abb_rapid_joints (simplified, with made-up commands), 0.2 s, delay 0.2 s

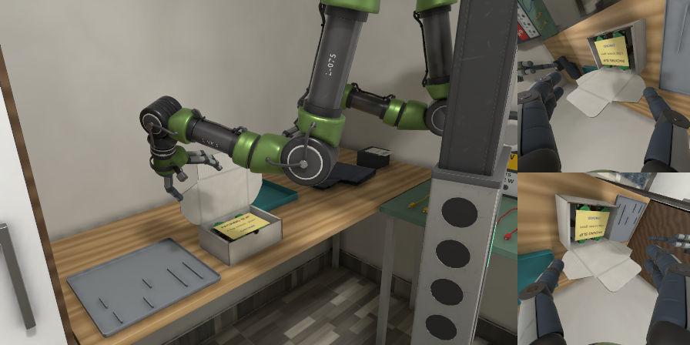R joints -9 -21 126 -5 -84 -74, 411 -103 276, 36 62 -69, -15 77 62, 118, tips 0 -68 146, 12 67 147, -12 67 147. L joints 14 4 102 15 -91 -128, 503 197 277, -4 -71 -70, 55 57 -61, 118, tips 0 68 146, 12 -67 147, -12 -67 147. Torso joints 821. Base. Camera -197 894 653, 54 -76 -35, -82 -57 -3
T_ROB_R: MoveAbsJ [-8.9,-20.7,126.3,-4.5,-84.3,-74.4], v10, fine, tool0;
T_ROB_R: g_MoveTo 118.0;
T_ROB_R: Set_thumb [0.0,-68.3,145.8];
T_ROB_R: Set_index [11.5,66.9,146.5];
T_ROB_R: Set_middle [-11.5,66.9,146.5];
T_ROB_L: MoveAbsJ [14.3,4.5,102.4,14.9,-90.9,-128.4], v10, fine, tool0;
T_ROB_L: g_MoveTo 118.0;
T_ROB_L: Set_thumb [0.0,68.2,145.5];
T_ROB_L: Set_index [11.5,-66.8,146.7];
T_ROB_L: Set_middle [-11.5,-66.9,146.7];
Set_torso [820.8];
Set_base [0.0,0.0,0.0];

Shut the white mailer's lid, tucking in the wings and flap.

T_ROB_R: MoveAbsJ [-9.7,-20.6,126.4,-5.0,-84.5,-73.6], v20, fine, tool0;
T_ROB_R: g_MoveTo 117.5;
T_ROB_R: Set_index [11.5,66.2,147.0];
T_ROB_R: Set_middle [-11.5,66.2,147.0];
T_ROB_L: MoveAbsJ [14.8,4.6,102.0,15.2,-90.9,-128.8], v10, fine, tool0;
T_ROB_L: g_MoveTo 117.8;
T_ROB_L: Set_thumb [0.0,68.4,145.8];
T_ROB_L: Set_index [11.5,-67.2,146.8];
T_ROB_L: Set_middle [-11.5,-67.3,146.8];
Set_base [-2.5,-25.8,2.1];
